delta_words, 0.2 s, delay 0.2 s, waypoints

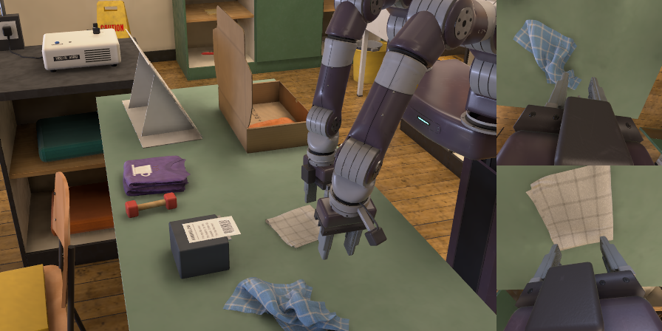R 165 763 1241, 0 100 0, -42 0 91, 76. L 159 662 926, -6 96 28, 97 0 24, 41. Base. Camera 815, 0 47 89, 100 1 0

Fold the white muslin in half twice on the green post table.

R left 17 up 20 near 23 cw 13 close 13 L left 1 near 1 tipaway 0 B500499500
